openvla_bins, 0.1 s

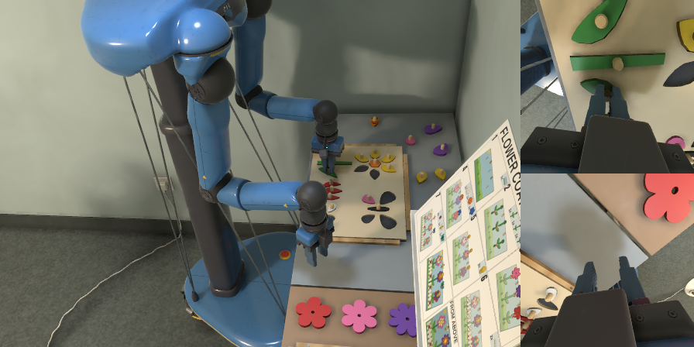R 153 221 1420, 13 75 65, -70 53 -47, 35. L 226 -18 1742, 13 75 65, 91 17 -38, 10. Base. Camera 1185, -13 -75 -65

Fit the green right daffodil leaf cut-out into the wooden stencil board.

128 128 128 128 128 128 94 128 128 128 129 128 128 69 128 128 128
